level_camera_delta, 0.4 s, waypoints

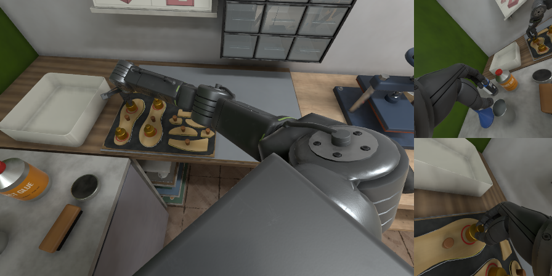R -307 534 532, 0 100 0, -58 0 82, 7, tips 12 27 104, 20 48 106, 5 45 105, -9 35 47, -18 35 43. L -482 318 -24, -14 94 31, 40 34 -85, 30, tips 13 -18 105, 20 -61 106, 6 -61 106, -8 -34 55, -18 -33 50. Base. Head -40 56. Camera 600, 0 83 56, 100 0 0

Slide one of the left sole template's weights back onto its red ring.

R499497497500500500493t502510497i498492497m500498499r500501499l500500500 L500500500500500500501t500500500i500499500l500500500 E501500
